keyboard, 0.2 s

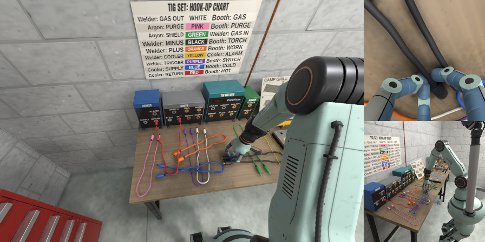R 277 668 372, -17 98 -1, -82 -15 -55, 4, tips 0 -2 145, 15 11 146, -9 4 144. Base. Head -8 46. Camera 685, 0 72 69, 100 0 0

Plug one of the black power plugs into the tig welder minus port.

> thumb 0 2 -2 index -3 -2 -3 middle 3 -2 -2
